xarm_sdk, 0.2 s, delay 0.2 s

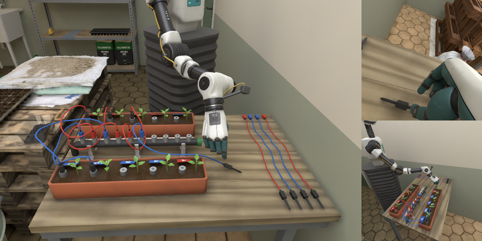R 630 -360 85, 17 16 -97, 66 -75 -1, 9, tips 15 29 125, 15 64 126, 6 43 74, -10 40 66, -22 39 60. Base. Camera 1002 -859 586, -65 54 -53, 64 77 1
arm.set_servo_cartesian([630.2, -359.6, 85.2, -179.5, -13.8, 41.4])
arm.set_gripper_position(81)
arm.move_thumb(14.8, 29.4, 124.6)
arm.move_index(15.2, 63.9, 125.7)
arm.move_middle(6.0, 43.2, 74.4)
arm.move_ring(-9.9, 40.0, 66.0)
arm.move_little(-21.6, 38.7, 59.9)
base.move(0.0, 0.0, 0.0)

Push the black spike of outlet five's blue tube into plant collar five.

arm.set_servo_cartesian([632.4, -357.6, 74.1, -178.5, -14.1, 40.5])
arm.set_gripper_position(80)
arm.move_thumb(14.8, 29.1, 124.4)
arm.move_index(15.0, 64.5, 125.5)
arm.move_middle(5.9, 43.2, 74.8)
arm.move_ring(-10.0, 40.0, 65.7)
arm.move_little(-21.1, 39.2, 59.5)
base.move(0.1, 0.1, 0.0)
